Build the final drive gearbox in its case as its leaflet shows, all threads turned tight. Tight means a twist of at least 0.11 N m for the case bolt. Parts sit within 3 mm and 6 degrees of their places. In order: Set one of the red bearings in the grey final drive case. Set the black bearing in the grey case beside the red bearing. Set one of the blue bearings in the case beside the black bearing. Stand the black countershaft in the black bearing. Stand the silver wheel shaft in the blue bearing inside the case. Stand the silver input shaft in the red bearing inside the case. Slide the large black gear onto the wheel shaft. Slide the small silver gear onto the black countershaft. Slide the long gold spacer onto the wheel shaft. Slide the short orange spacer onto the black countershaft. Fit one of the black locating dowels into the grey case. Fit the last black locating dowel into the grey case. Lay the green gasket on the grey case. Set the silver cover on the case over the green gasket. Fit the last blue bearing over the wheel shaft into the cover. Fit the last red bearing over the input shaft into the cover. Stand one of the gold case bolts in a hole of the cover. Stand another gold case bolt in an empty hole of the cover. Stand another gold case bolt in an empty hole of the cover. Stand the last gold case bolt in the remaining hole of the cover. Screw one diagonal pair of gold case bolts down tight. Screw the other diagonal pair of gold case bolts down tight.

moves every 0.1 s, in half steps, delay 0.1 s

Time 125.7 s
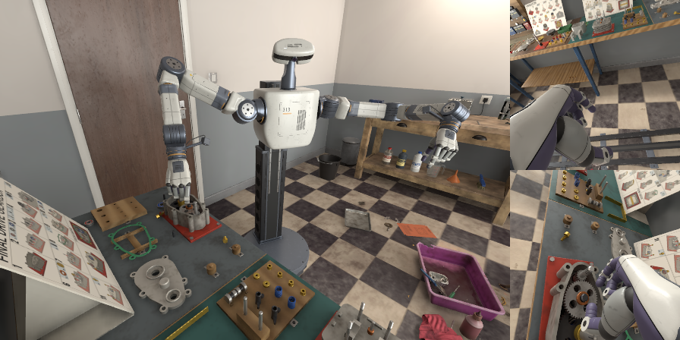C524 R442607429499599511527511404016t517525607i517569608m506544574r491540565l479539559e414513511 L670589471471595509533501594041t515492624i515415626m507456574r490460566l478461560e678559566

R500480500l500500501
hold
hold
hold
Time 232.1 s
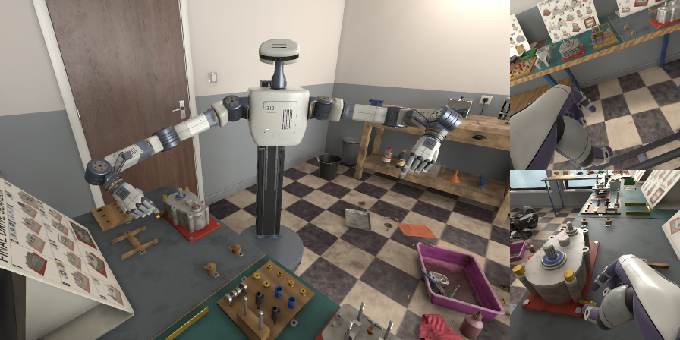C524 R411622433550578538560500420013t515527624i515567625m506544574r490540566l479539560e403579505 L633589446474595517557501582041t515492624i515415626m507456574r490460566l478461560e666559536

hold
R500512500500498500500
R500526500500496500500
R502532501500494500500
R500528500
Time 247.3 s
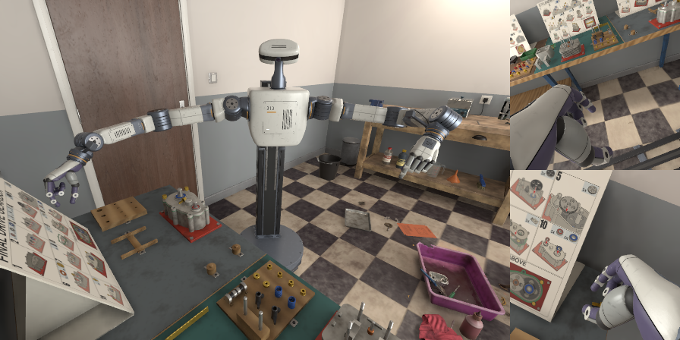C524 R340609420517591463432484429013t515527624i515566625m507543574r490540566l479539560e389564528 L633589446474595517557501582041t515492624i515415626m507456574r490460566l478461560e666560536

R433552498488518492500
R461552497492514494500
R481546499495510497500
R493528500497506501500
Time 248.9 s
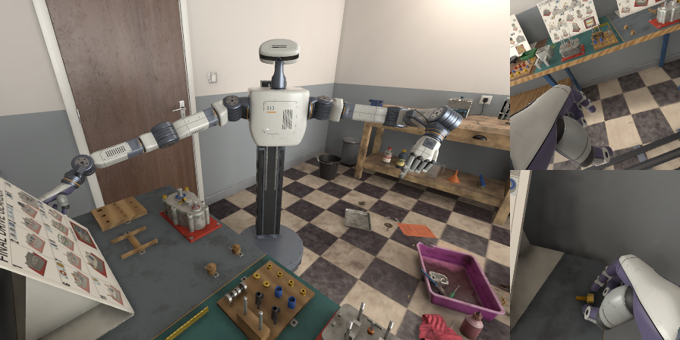C524 R328628419517587453422482440013t515527624i515566625m507543574r490540566l479539560e401575505 L633589447474595517557501582041t515492624i515415626m507456574r490460566l478461560e666560536

R501504498t500504500i500496500
hold
Rt500504500i501495500
Rt499504500i500495500
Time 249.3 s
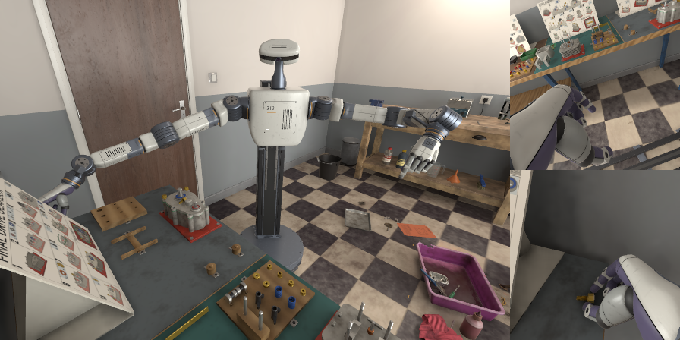C524 R328629419517587454422483439007t516531624i515562625m507543574r490540566l479539560e401576505 L633589447474595517557501582041t515492624i515415626m507456574r490460566l478461560e666560536

Ri500495500
Rt499503500i500495500
Rt499501499i500498499
Rt500506498i501494498m500500498r500500498l500500499
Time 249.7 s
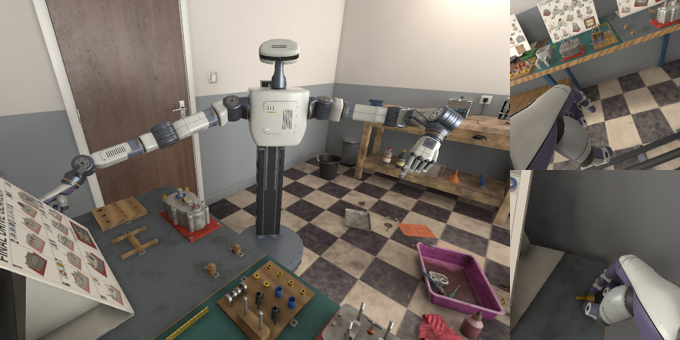C524 R328629419517587454422483440004t516532625i516559626m507543574r490540566l479539560e401576505 L633589447474595517557501582041t515492624i515415626m507456574r490460566l478461560e666560536

R498498499t500508497i501492497m500500497r500500497l500500497
R498480499503498502500t500507498i501495498m500500497l501500497
R501456498507496505500t500504499i500497499m500500497r500500497
R508426498512490508500t500503500i500498500m500500497r500500497l500500498
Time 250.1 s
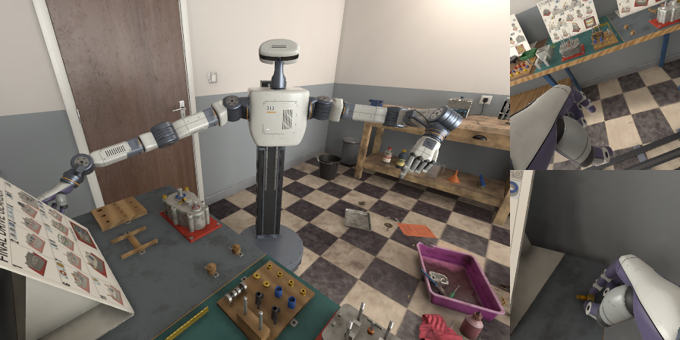C524 R328626419516588455423483439002t515534624i516558625m507544571r490540563l479539557e401575506 L633589446474595517557501582041t515492624i515415626m507456574r490460566l478461560e666560536

R518408498515484513500t500501500i500499500m500500497r500501498
R534400499520480516500i500499500r500501498l500501498
R554402498521478519500t499501501i500498501m499500505r500500505l500500504
R576416499521478519500
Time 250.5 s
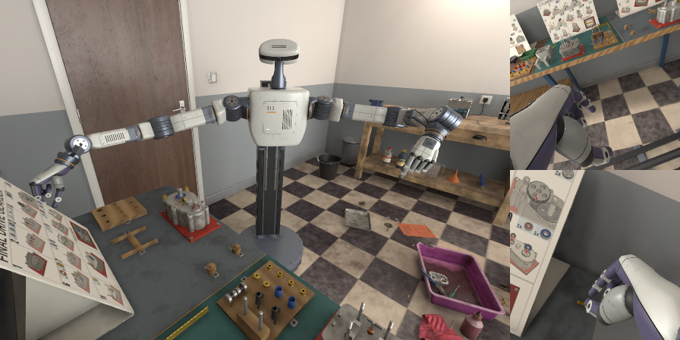C524 R333608419511594468432484428000t516537623i516555625m507544568r490541561l479540555e395569516 L633589446474595517557501582041t515492624i515415626m507456574r490460566l478461560e666560536

R570444500516482516500t499502501i500497501
R540476498t500504500i500496499m500500502
R511496498502496501500t500505500
Rt500505500i500498500
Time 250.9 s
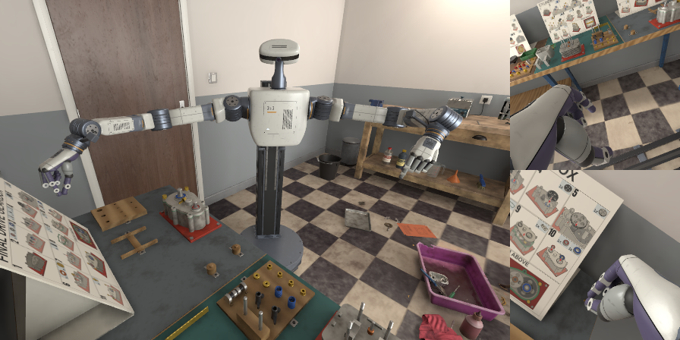C524 R343598419505597477441484421000t515539624i517552625m506543574r490540566l478539559e391563524 L633589447474595517557501582041t515492624i515415626m507456574r490460566l478461560e666560536

Rt501503499i501496499m500500499r500500499
R500500500t501504498i501494498m500500497r500500497l501500498
Rr500500498
R500500500t500501499i500498499
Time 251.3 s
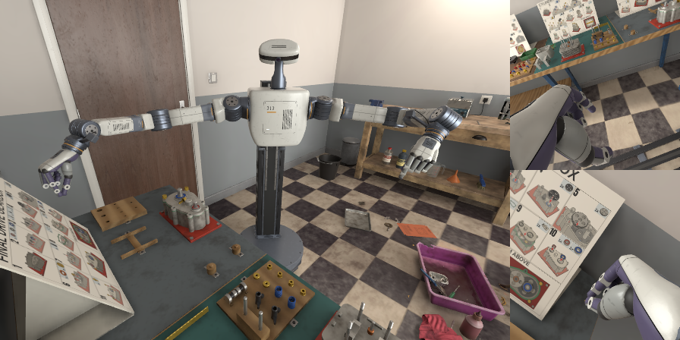C524 R343598419505597477442484420000t515540624i517551625m506544572r490540564l479539558e391563524 L633589446474595517557501582041t515492624i515415626m507456574r490460566l478461560e666560536

R500500500t500494500i499507501m500500501r500500501l500500501
Rt500489500i498517501m500500502r500500502l500500502
Rt500488500i498517501m500500502
Ri499509499
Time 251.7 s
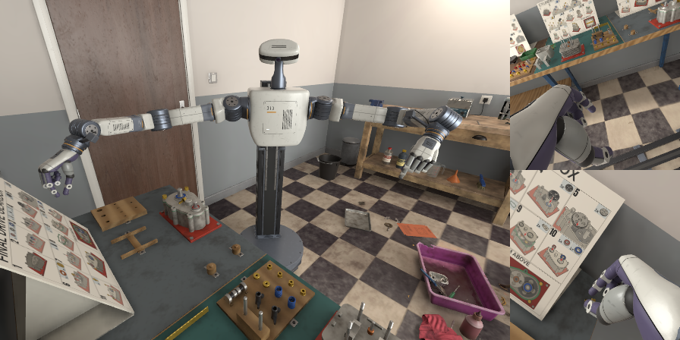C524 R343598419505597477442484420005t515533624i515561626m506544573r490540565l479539559e391563524 L633589446474595517557501582041t515492624i515415626m507456574r490460566l478461560e666560536

Rm500500501
hold
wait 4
R499500502
R497500505500502500500 B499499502
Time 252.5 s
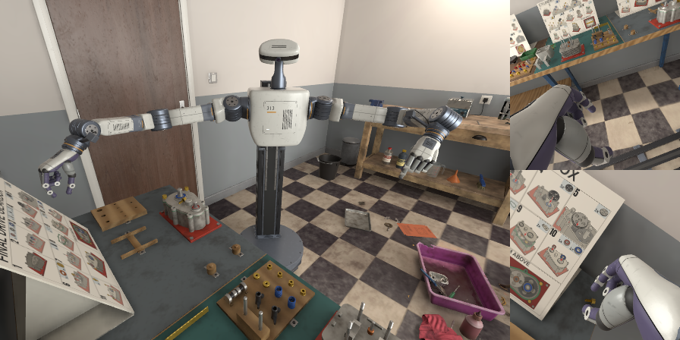C524 R343598419505597477442484420013t515526624i515566625m506544574r490540566l479539559e390563524 L633589446474595517557501582041t515492624i515415626m507456574r490460566l478461560e666560536

R493500510 B497498505
R490500515500504500500 B495496509
R486498520500504500500 B494495511
R483500525500506500500 B493494514
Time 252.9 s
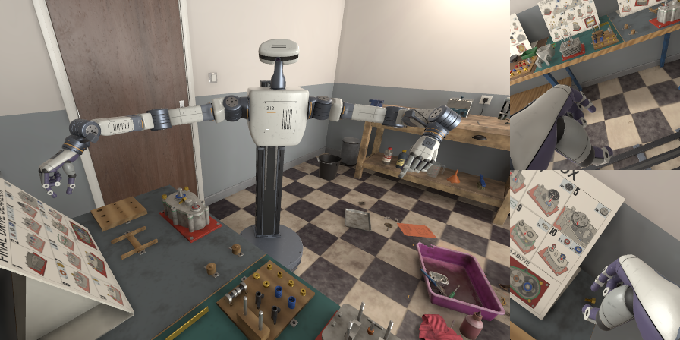C524 R343598419505597477441484420013t515526624i515566625m506544574r490540566l479539559e390562525 L633590449474595517556501583041t515492624i515415626m507456574r490460566l478461560e665560539

R481502528500508500500 B491493516
R479500531500508500500 B490492518
R476498535500508500500 B489491520
R473498535500508500500 B488491522
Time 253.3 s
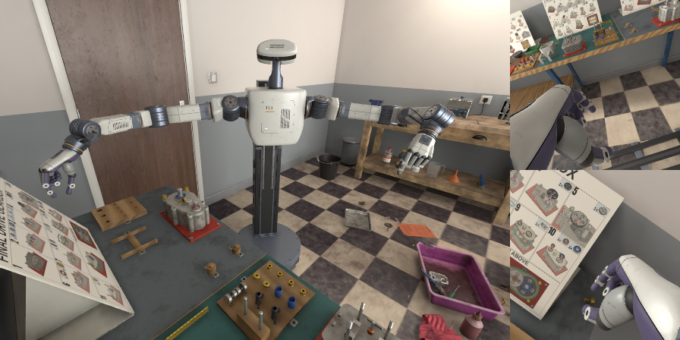C524 R343598420505597477441484421013t515526624i515566625m506544574r490540566l479539559e387559527 L636590457473595515552501585041t515492624i515415626m507456574r490460566l478461560e663560549

R473500535500508500500 B486491522
R472500537500510500500 B486491523
R471500538500510500500 B487491523
R471500536500510500500 B487491523
